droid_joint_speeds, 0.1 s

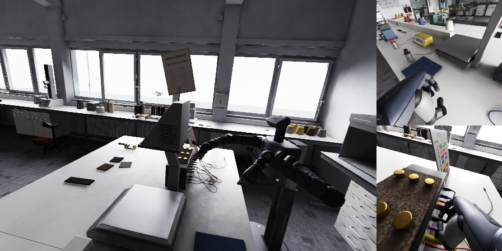R joints 95 -6 -101 40 -115 104 -26, 699 -78 124, 43 -3 -90, -22 -97 -7, 0, tips 14 36 105, 18 58 108, 6 45 63, -10 43 56, -22 42 51. L joints 124 88 -101 130 -108 84 -78, 455 363 224, 31 -37 -88, -64 -76 10, 7, tips 18 -31 106, 18 -63 108, 7 -44 74, -10 -40 66, -22 -39 59. Torso joints 718. Base. Camera 804 1182 761, -2 -97 -25, -100 1 7

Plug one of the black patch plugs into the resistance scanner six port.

[0.04, 0.14, 0.03, 0.35, 0.02, 0.11, 0.18, 1.00, 0.000, 0.000, 0.000, 0.000, 0.000, 0.000, 0.000, 0.000, 0.000, 0.000, 0.000, 0.000, 0.000, 0.000, 0.000, 0.02, 0.03, 0.01, 0.03, 0.01, 0.02, -0.01, 0.93, 0.000, 0.000, 0.000, 0.000, 0.000, 0.000, 0.000, 0.000, 0.000, 0.000, 0.000, 0.000, 0.000, 0.000, 0.000, -0.001, 0.000, 0.000, 0.00]
